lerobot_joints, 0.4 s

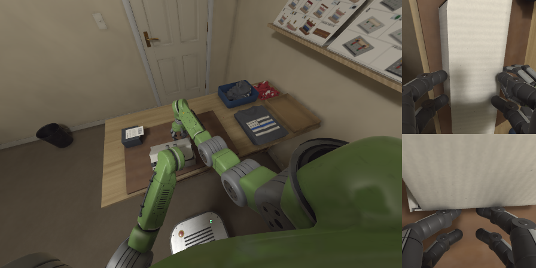R joints -10 33 21 39 153 112 64, 630 -55 861, 0 17 -98, -1 98 17, 18, tips 19 -17 147, 18 17 147, -18 17 147, -18 -17 146. L joints -39 -35 63 90 124 116 -6, 437 2 960, 48 -1 -87, 87 -3 48, 65, tips 18 45 145, 18 -36 147, -18 -36 147, -18 40 146. Torso joints 750. Base. Camera 103 -24 1588, 56 -19 -81, -33 -94 0
{"right_j1.pos": -10.3, "right_j2.pos": 33.4, "right_j3.pos": 21.4, "right_j4.pos": 38.5, "right_j5.pos": 153.4, "right_j6.pos": 111.8, "right_j7.pos": 63.9, "right_grip.pos": 15, "right_thumb_x.pos": 18.6, "right_thumb_y.pos": -17.1, "right_thumb_z.pos": 146.6, "right_index_x.pos": 18.4, "right_index_y.pos": 17.3, "right_index_z.pos": 147.1, "right_middle_x.pos": -18.4, "right_middle_y.pos": 16.6, "right_middle_z.pos": 146.6, "right_ring_x.pos": -18.4, "right_ring_y.pos": -16.9, "right_ring_z.pos": 146.4, "left_j1.pos": -39.4, "left_j2.pos": -34.9, "left_j3.pos": 63.5, "left_j4.pos": 89.7, "left_j5.pos": 124.1, "left_j6.pos": 115.7, "left_j7.pos": -6.2, "left_grip.pos": 52, "left_thumb_x.pos": 18.4, "left_thumb_y.pos": 44.6, "left_thumb_z.pos": 145.3, "left_index_x.pos": 18.4, "left_index_y.pos": -36.5, "left_index_z.pos": 146.6, "left_middle_x.pos": -18.4, "left_middle_y.pos": -36.3, "left_middle_z.pos": 146.5, "left_ring_x.pos": -18.4, "left_ring_y.pos": 39.5, "left_ring_z.pos": 146.1, "t1.pos": 750.3, "forward.pos": 0.0, "left.pos": 0.0, "turn_left.pos": 0.0}

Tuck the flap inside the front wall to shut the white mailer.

{"right_j1.pos": -10.3, "right_j2.pos": 33.4, "right_j3.pos": 21.3, "right_j4.pos": 38.5, "right_j5.pos": 153.4, "right_j6.pos": 111.7, "right_j7.pos": 63.9, "right_grip.pos": 14, "right_thumb_x.pos": 18.2, "right_thumb_y.pos": -16.4, "right_thumb_z.pos": 146.6, "right_index_x.pos": 18.4, "right_index_y.pos": 16.3, "right_index_z.pos": 146.1, "right_middle_x.pos": -18.4, "right_middle_y.pos": 16.3, "right_middle_z.pos": 146.2, "right_ring_x.pos": -18.4, "right_ring_y.pos": -16.2, "right_ring_z.pos": 146.3, "left_j1.pos": -33.4, "left_j2.pos": -28.4, "left_j3.pos": 71.4, "left_j4.pos": 77.0, "left_j5.pos": 122.8, "left_j6.pos": 129.7, "left_j7.pos": -19.5, "left_grip.pos": 46, "left_thumb_x.pos": 18.7, "left_thumb_y.pos": 37.0, "left_thumb_z.pos": 147.0, "left_index_x.pos": 18.4, "left_index_y.pos": -36.3, "left_index_z.pos": 146.7, "left_middle_x.pos": -18.4, "left_middle_y.pos": -36.4, "left_middle_z.pos": 146.5, "left_ring_x.pos": -18.4, "left_ring_y.pos": 37.5, "left_ring_z.pos": 147.1, "t1.pos": 750.2, "forward.pos": 0.1, "left.pos": 0.2, "turn_left.pos": 0.0}
